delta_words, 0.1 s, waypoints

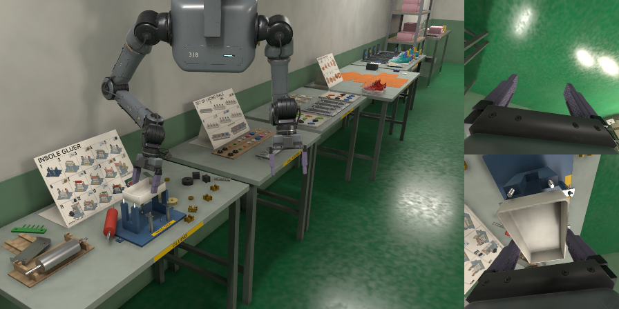R -324 744 1451, -18 94 -29, 85 0 -53, 89. L 202 580 1269, 7 94 -35, 99 -9 -5, 94. Base. Camera 908, 1 38 92, 100 -2 0

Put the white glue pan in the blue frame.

R down 10 tipaway 0 close 11 L up 1 B500500500
